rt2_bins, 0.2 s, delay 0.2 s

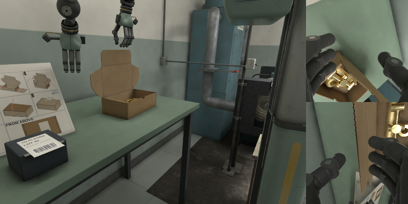R 644 -181 353, 25 -4 -97, -96 14 -25, 32, tips 0 -25 145, 23 24 147, 0 24 147, -23 24 146. L 718 91 258, 36 -32 -88, 60 -64 48, 59, tips 0 39 145, 23 -38 147, 0 -37 147, -23 -38 147. Base. Camera 75 722 336, 37 -89 -28, -92 -39 2

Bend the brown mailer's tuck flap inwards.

0 129 126 120 128 128 128 202 128 131 128 128 126 127 128 125 128 128 125 128 128 128 128 128 128 128 134 128 128 128 128 128 128 128 128 128 128 128 128 128 128 128
